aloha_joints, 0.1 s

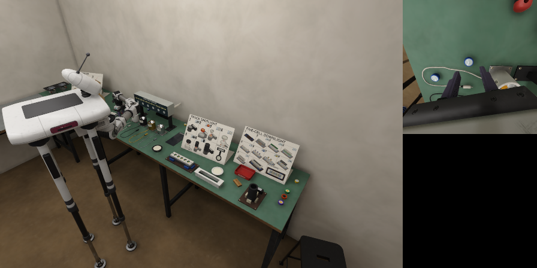R joints -30 90 -91 67 -90 90 157, 531 568 87, 0 -1 -100, 87 49 0, 45. Torso joints 669. Base. Camera -98 -1475 1247, 51 64 -57, 78 -63 0
[-0.519, 1.570, -1.593, 1.162, -1.565, 1.562, 2.740, 0.41, 0.669, 0.000, 0.000, 0.000]

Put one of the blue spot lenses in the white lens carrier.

[-0.528, 1.570, -1.594, 1.152, -1.573, 1.552, 2.742, 0.41, 0.669, 0.000, 0.000, 0.000]
